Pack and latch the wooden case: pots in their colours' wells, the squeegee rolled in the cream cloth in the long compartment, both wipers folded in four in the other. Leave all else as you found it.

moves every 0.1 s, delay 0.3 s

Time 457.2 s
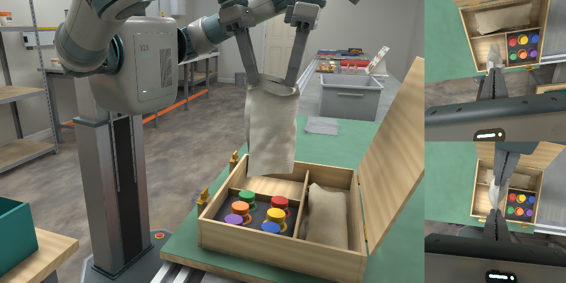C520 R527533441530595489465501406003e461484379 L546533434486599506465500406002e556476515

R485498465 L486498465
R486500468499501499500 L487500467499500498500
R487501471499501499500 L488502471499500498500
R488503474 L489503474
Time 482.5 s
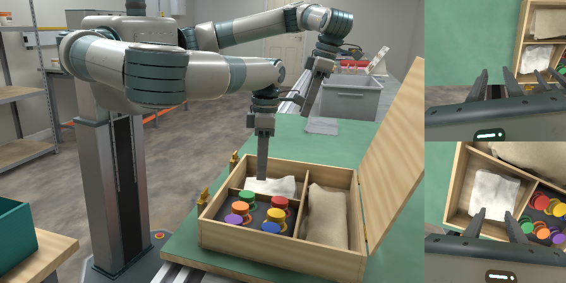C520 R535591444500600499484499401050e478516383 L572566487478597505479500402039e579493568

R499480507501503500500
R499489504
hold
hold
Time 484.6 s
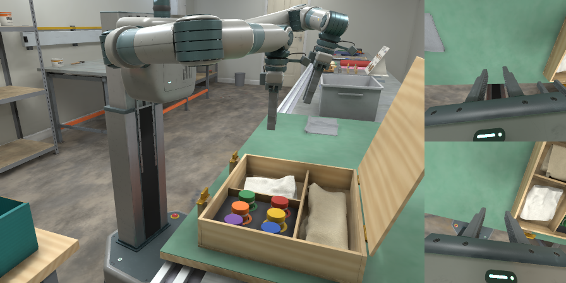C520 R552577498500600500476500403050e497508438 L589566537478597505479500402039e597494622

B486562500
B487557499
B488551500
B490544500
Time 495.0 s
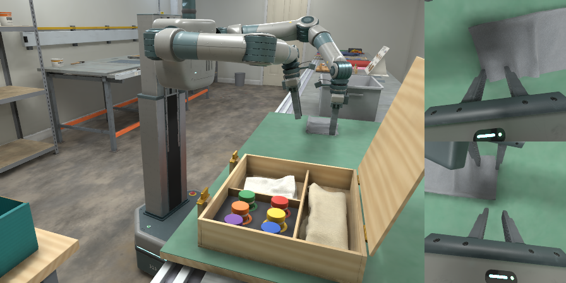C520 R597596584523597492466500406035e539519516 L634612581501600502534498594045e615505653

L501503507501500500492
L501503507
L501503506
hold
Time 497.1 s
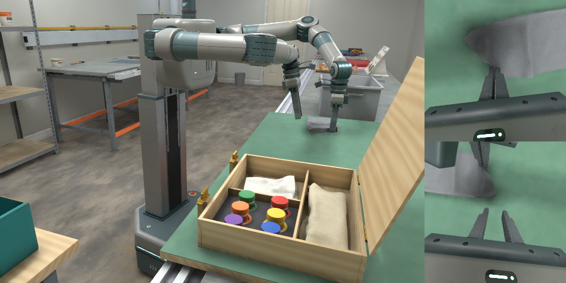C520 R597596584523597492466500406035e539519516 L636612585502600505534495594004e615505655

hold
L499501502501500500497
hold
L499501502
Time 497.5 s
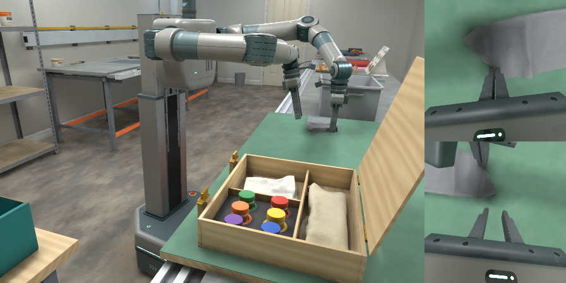C520 R597596584523597492466500406035e539519516 L636612585502600505534495594004e615505655

hold
hold
L499500502500500500500
hold
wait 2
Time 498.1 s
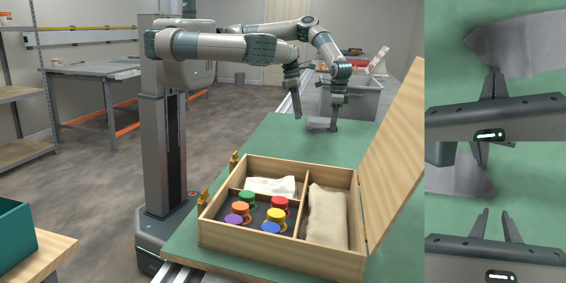C520 R597596584523597492466500406035e539519516 L636612585502600505534494594003e615505655

R503499501500498501500 L499499501500500504500
R507498502500495503500 L499498501501499507500
R512498504500491505500 L499498501502498511500
R517498505501488507500 L499498501502498512500
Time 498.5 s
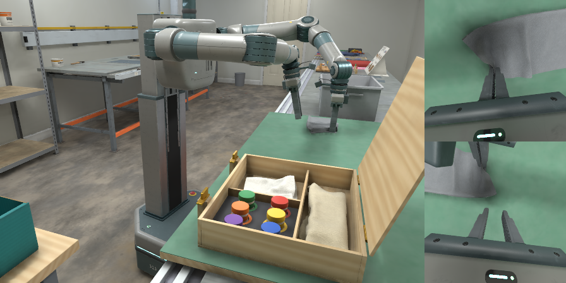C520 R597596584523597492466500406035e539519517 L636612585501600505534495594003e615505655

R521498505501485508500 L499498500502498513500
R523500506502483509500 L498498500502498512500
R523502506502482509500 L498498500502498512500
R523505506502482510500 L498498500502498512500
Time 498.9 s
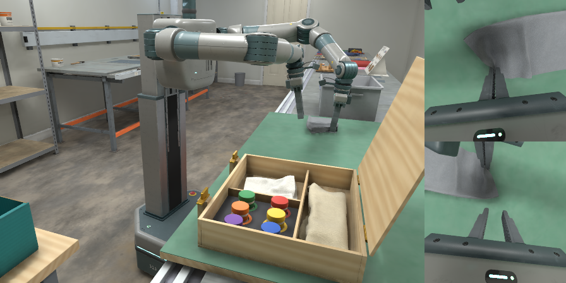C520 R602595585517598495477499403035e541519520 L636611586489599507533497594003e615509654

R520509504501483509500 L498498500501499509500
R515512504501485508500
R509512502501487506500
R505510501501491504500
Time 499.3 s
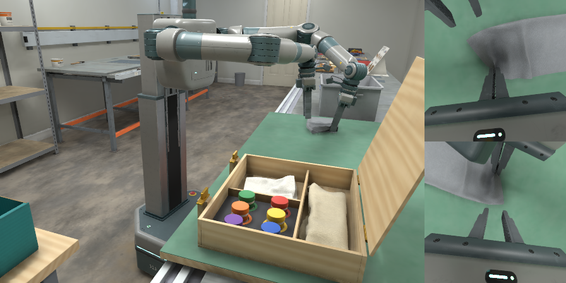C520 R608596587508600499494499400035e545521528 L636611586478597508531499595003e615514651

R501507500501494503500
R500503500500497501500
R499501500
hold
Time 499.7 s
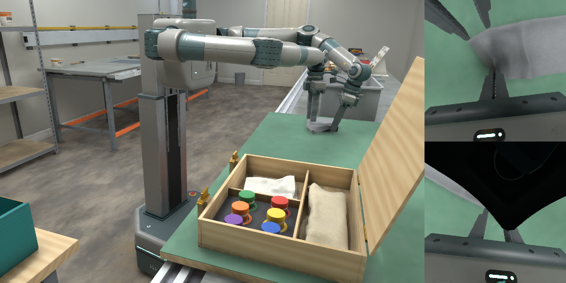C520 R612600588501600500507500400035e547524532 L636611586475596508531500595003e615515651

hold
R502503499500501500500
R506507499500502500500
R506512500
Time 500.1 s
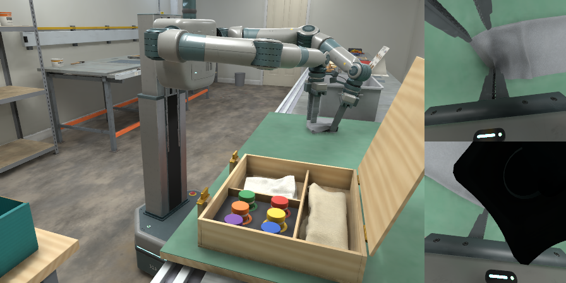C520 R612601588500600500509500400035e547524533 L636611586475596508531500595003e615515651

R505515500
R502517500
R500519500
R499518500
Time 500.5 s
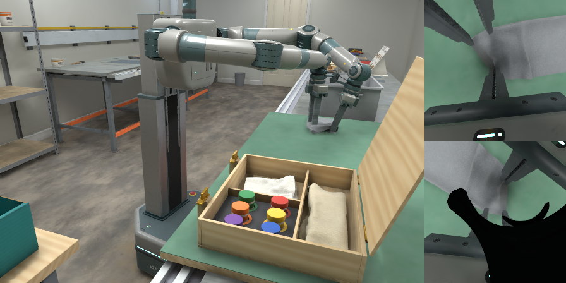C520 R614604588500600500507500400035e548526535 L636611586475596508531500595003e615515651

R499515500
R499511500
R499509500
R498508499
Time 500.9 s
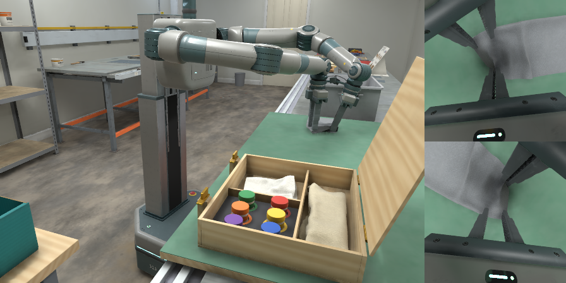C520 R614610588500600500507500400035e548529536 L636611586475596508531500595003e615515651

hold
hold
hold
hold
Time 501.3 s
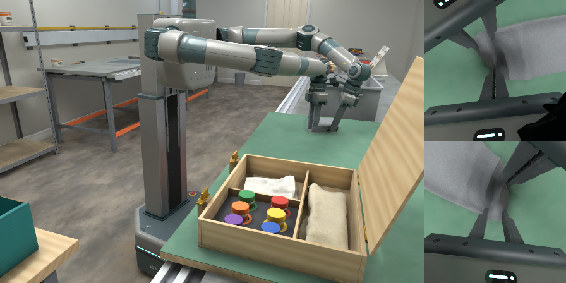C520 R614612588500600500507500400035e548531536 L636611586475596508531500595003e615515650

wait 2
R498501501500500500492
R498501502
R498501504501500500496
R498501505501500500492
R498501505
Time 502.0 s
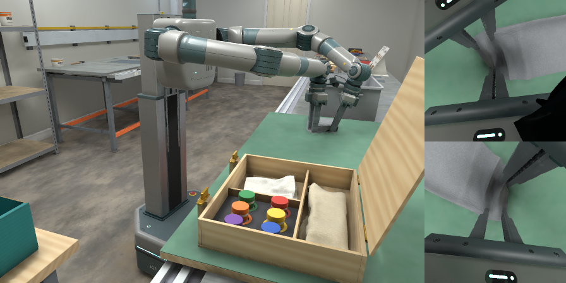C520 R614612587500600499507499400028e548530536 L636611586475596509531500595003e615515650

R498501505501500500492
R498501505
R498501505500500500497
R498501505
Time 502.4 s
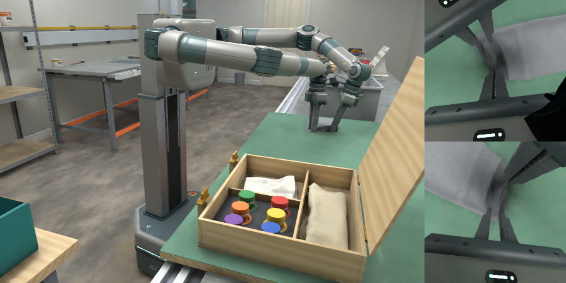C520 R614612588500600500507500400013e548531537 L636611586475596509531500595003e615515650

R498501505500500500497
R498501506
R498501505501500500497
R497501505
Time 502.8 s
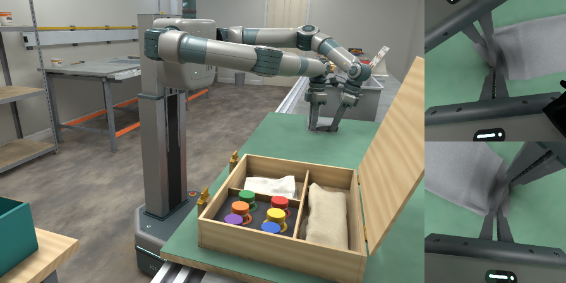C520 R614612589500600499507499400006e548530538 L636611586475596509531500595003e615515650

hold
R497501504
hold
hold
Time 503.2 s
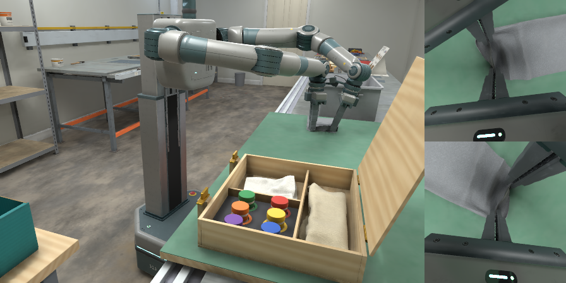C520 R615611590501600500507499400003e549530538 L636611586475596509531500595003e615515650

hold
hold
R497499501500502500500 L500496500
R497495502500504500500 L500493500500499500500
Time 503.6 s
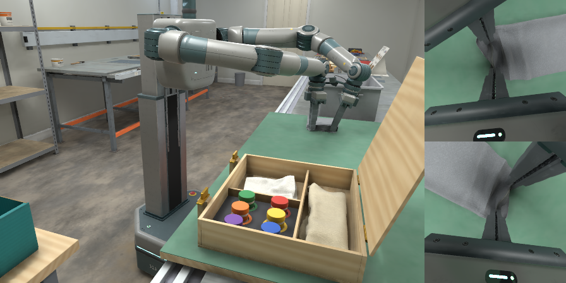C520 R615611591501600500507500400003e549530538 L636611586475596508531500595003e615515650

R497490503500506500500 L500488501499499499500
R498486503500508499500 L500484501
R498481504500508499500 L500479502499499498500
R498476504500508498500 L500476503499499498500
R498472504500508498500 L501472504499499497500
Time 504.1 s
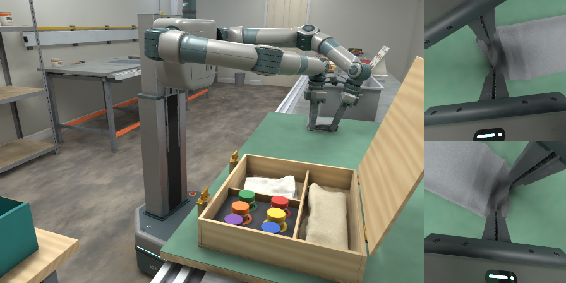C520 R615610591501600500503500400002e549529538 L636609586475596508531500595003e615513652

R498468505500508498500 L501468504
R498465505500509498500 L500465504499499497500
R499462506500509498500 L500461505499499497500
R498458506500509498500 L499458505499499497500e498474509
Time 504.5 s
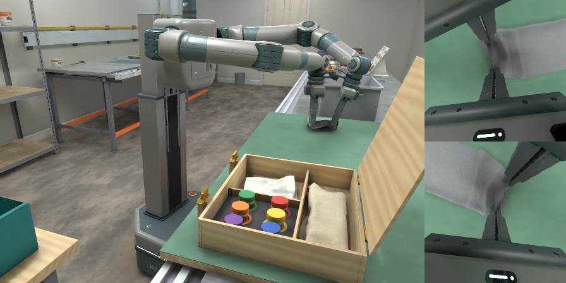C520 R615603592503600499494499400002e549524537 L636603587477597507530500595003e615508655

R498455506500508498500 L499454505499499497500e497472509
R497452506500508497500 L498451505499500497500e496471509
R497451505500508497500 L498449505499500497500e495471510
R495449505500509497500 L496448505499500497500
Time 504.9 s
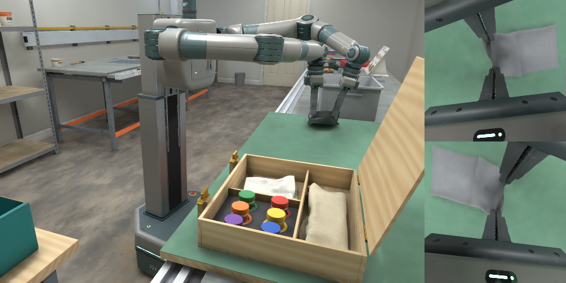C520 R615591594505600499484500401002e549517537 L636591588480598506529500596003e615499659

R494448503499509498500 L495447503499500497500
R493447502499507498500 L493447502
R491448501499504498500 L492447500499500497500
R489450499500502498500 L490448499
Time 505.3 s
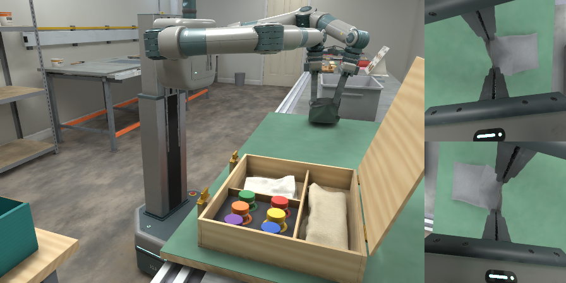C520 R614576596509600498476500403002e548508537 L636577590483598505529500596003e613490663

R488451497500501498500 L488450497500501497500
R486454495500501498500 L486452495
R484456493499502498500 L485455492500501498500
R483460491 L483459491499501498500
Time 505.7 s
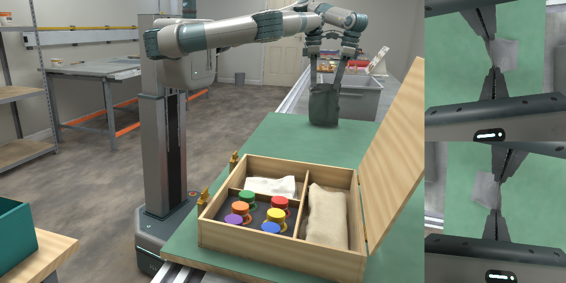C520 R612561596511599497471500404002e546498536 L634561590486599504529500596003e610481666

R482463490 L482462489
R481468488500501499500 L481467488499501498500e490481490
R481471488500501499500 L481470486
R480475487500501499500 L481475485500501499500
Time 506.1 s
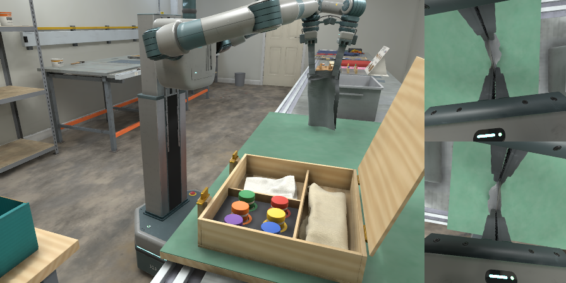C520 R608548594513599496470500405002e543490533 L629548588488599504530500595003e608475665

R481478486 L481478485
R482482486499501499500 L482482486500501499500
R483485487 L483484487
R484488489500501500500 L485487488
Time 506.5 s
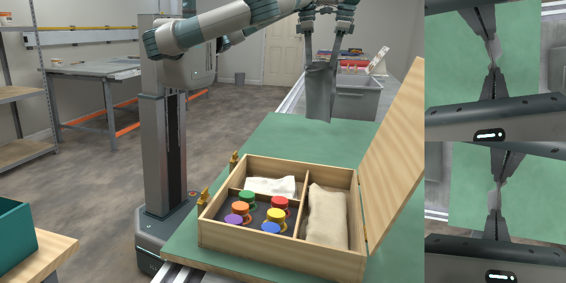C520 R603539590514599496469500405002e539485528 L624539584489599504531500595003e604469662

R486491490500501500500 L486490489
R490494493
hold
hold
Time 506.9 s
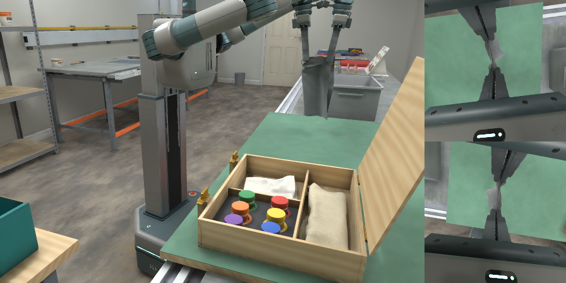C520 R598535586515599495468500405002e536483524 L619535580490599504532500595003e603467659

hold
hold
hold
hold
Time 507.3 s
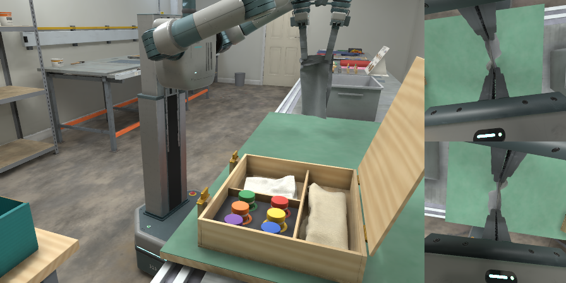C520 R597534585515599495468500405002e535483523 L618534578490599504532500595003e602466658

hold
hold
hold
hold
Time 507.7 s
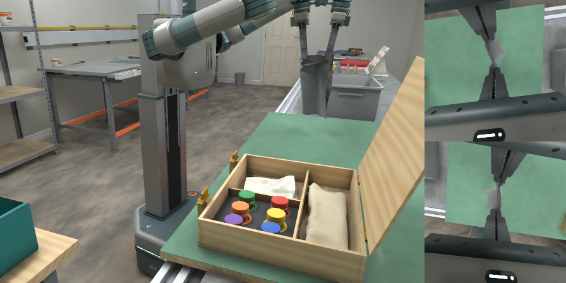C520 R597534585515599495468500405002e535483523 L618534578490599504532500595003e602466658

hold
hold
hold
hold
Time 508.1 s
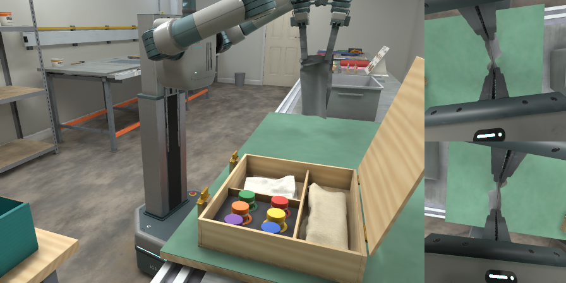C520 R597534585515599495468500405002e535483523 L618534578490599504532500595003e602466658

hold
hold
hold
hold
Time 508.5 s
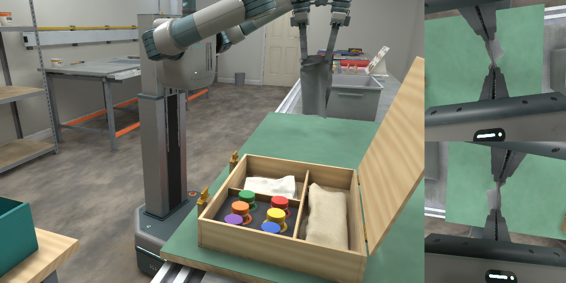C520 R597534585515599495468500405002e535483523 L618534578490599504532500595003e602466658

hold
hold
hold
B501496500
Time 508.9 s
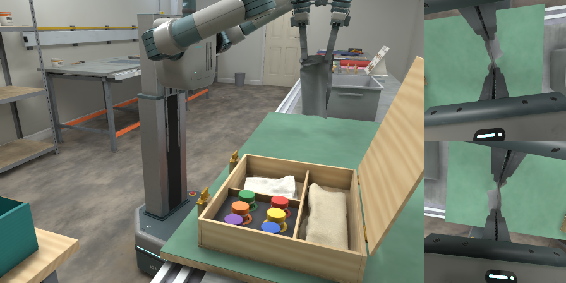C520 R597534585515599495468500405002e535483523 L618534578490599504532500595003e602466658

B502489500
B505481500
B507472500
B509463500
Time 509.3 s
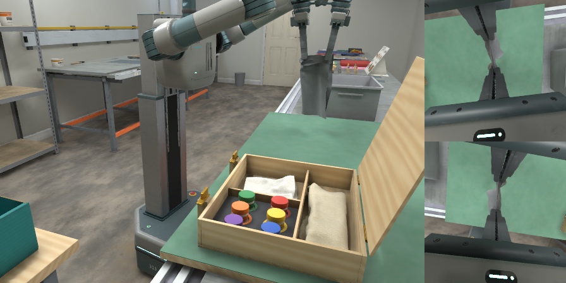C520 R596534585515599494468500405002e535483521 L618534578490599503532500595003e602466656

L498499497 B510455500
B512449500
B513444500
B514439500
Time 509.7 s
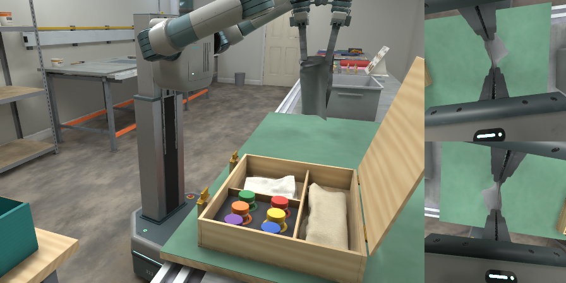C520 R591534569515599495468500405002e530483506 L613534562490599504532500595003e597466642

B515435500
B516432500
B517430500
B517429500
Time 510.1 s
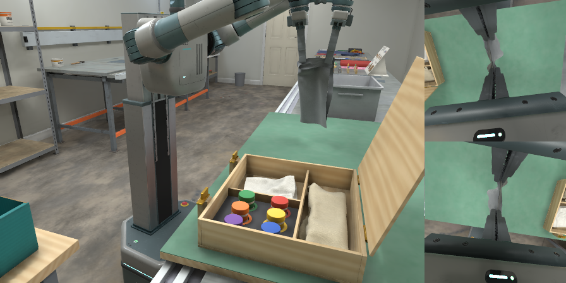C520 R584534548515599495468500405002e522483482 L605534541490599504532500595003e589466617

B516430500
B516433500
B515436500
B514440500
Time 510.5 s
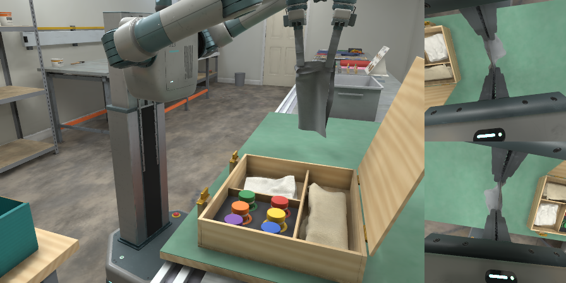C520 R574534515515599495468500405002e512483453 L595534508490599504532500595003e579466588

R499499501 B513445500
B512451500
B510458500
B508465500
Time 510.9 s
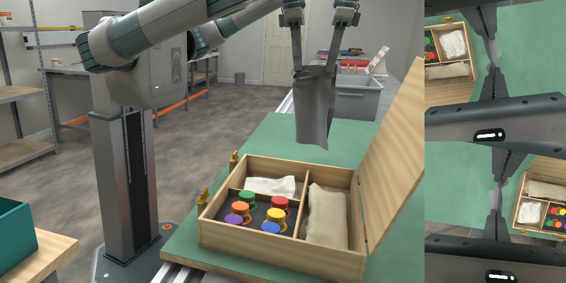C520 R566534492515599495468500405002e504483428 L587534486490599504532500595003e571466563

B506474500
B504483500
B502492500
hold
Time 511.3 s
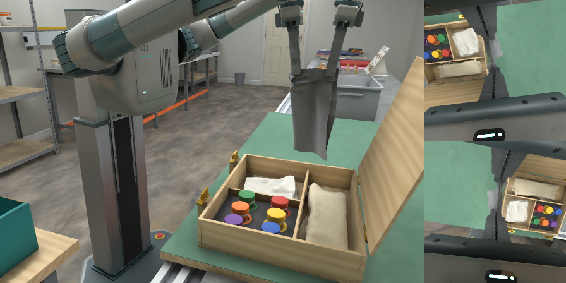C520 R560534475515599495468500405002e499483413 L582534469490599504532499595003e566466548

hold
hold
hold
hold
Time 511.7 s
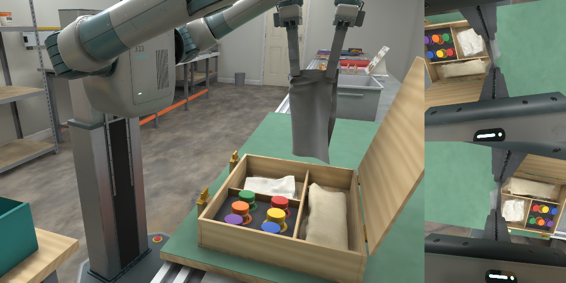C520 R560534473515599495468500405002e498483411 L581534466490599504532500595003e565466546

hold
hold
hold
hold
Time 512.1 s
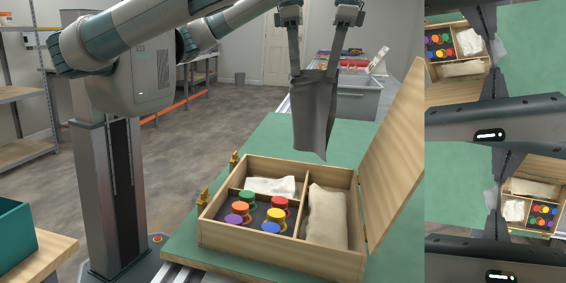C520 R560534473515599495468500405002e498483411 L581534466490599504532500595003e565466546

hold
hold
hold
hold
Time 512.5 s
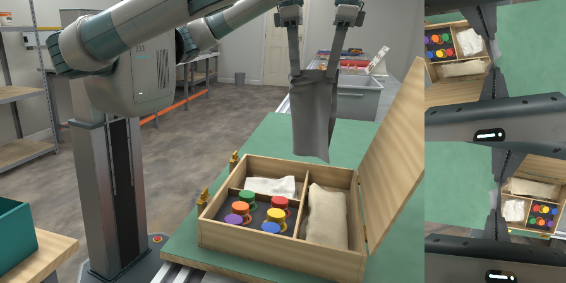C520 R560534473515599495468500405002e498483411 L581534466490599504532500595003e565466546

hold
hold
hold
hold
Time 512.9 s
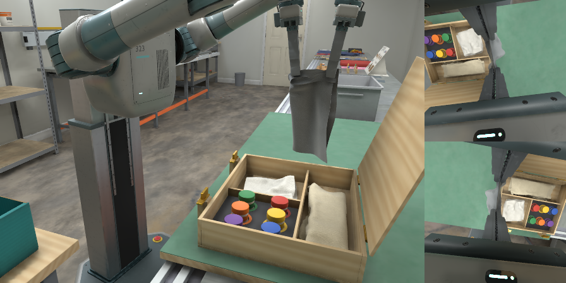C520 R560534473515599495468500405002e498483411 L581534466490599504532500595003e565466546

hold
hold
hold
hold
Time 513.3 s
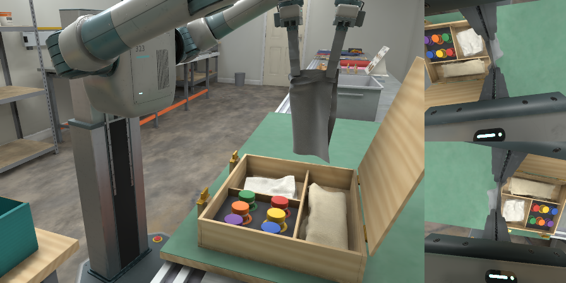C520 R560534473515599495468500405002e498483411 L581534466490599504532500595003e565466546

hold
hold
hold
hold
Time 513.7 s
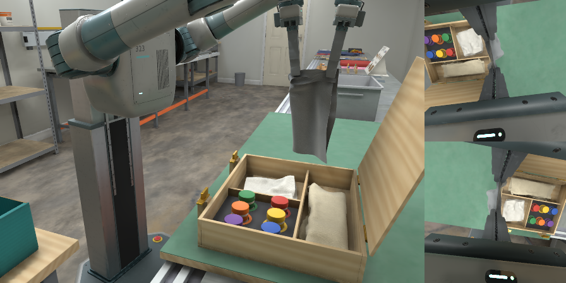C520 R560534473515599495468500405002e498483411 L581534466490599504532500595003e565466546

hold
hold
hold
hold
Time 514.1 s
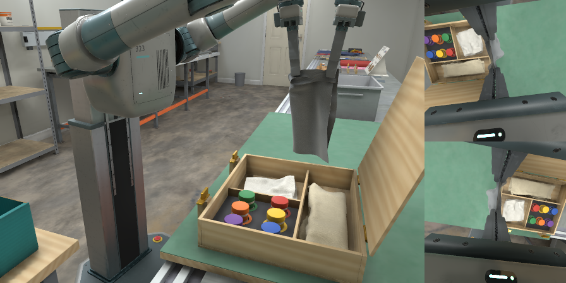C520 R560534473515599495468500405002e498483411 L581534466490599504532500595003e565466546

hold
hold
hold
hold
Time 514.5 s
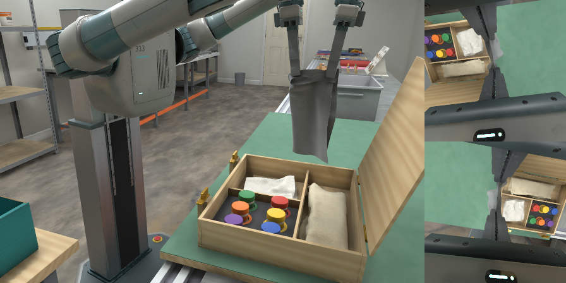C520 R560534473515599495468500405002e498483411 L581534466490599504532500595003e565466546

hold
hold
hold
hold
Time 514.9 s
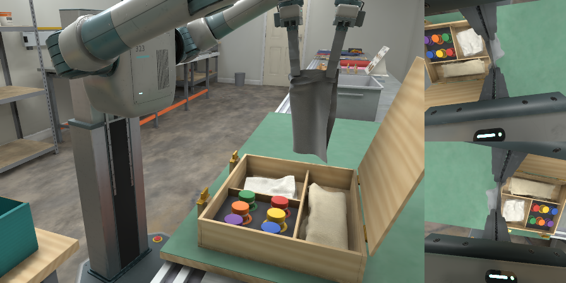C520 R560534473515599495468500405002e498483411 L581534466490599504532500595003e565466546

hold
hold
R496498498 L496498498
R494497496 L494497496
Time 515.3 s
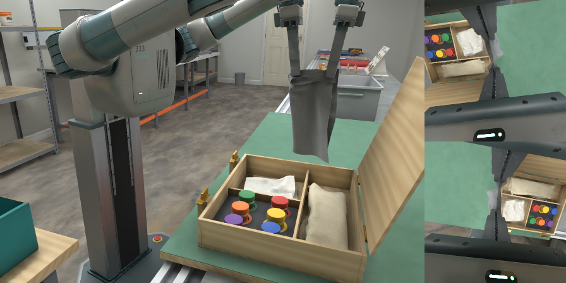C520 R560534473515599495468500405002e498483411 L581534466490599504532500595003e565466546

R490495494 L490495494
R487494492 L487494492
R484492489 L484493489
R481492487500500499500 L482492486500500499500
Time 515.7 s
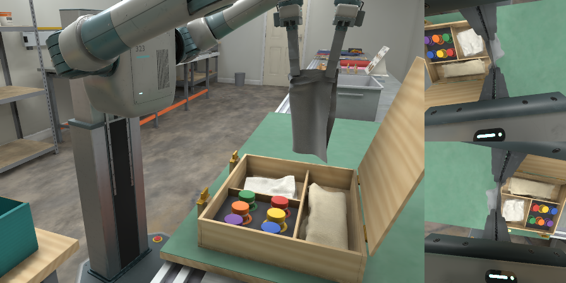C520 R558533472515599495468500405002e498482410 L579533465490599504532500595003e565466546

R479491484 L479492483499500499500
R476491481 L477492480
R474491477 L474492477499500499500
R472492474 L473493474
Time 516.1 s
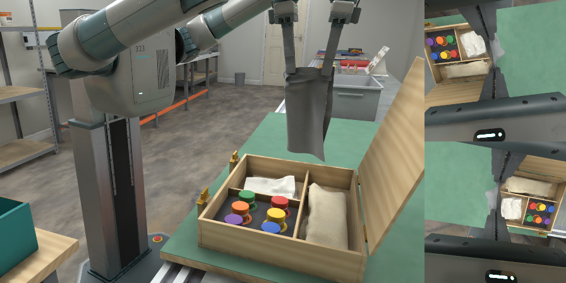C520 R554531469516599495468500405002e494481405 L575531462490599504532500595003e563464543

R471493471500500499500 L471494471
R470494469 L470495468500500499500
R469495466499501499500 L469496465
R468496464 L469497463499501499500
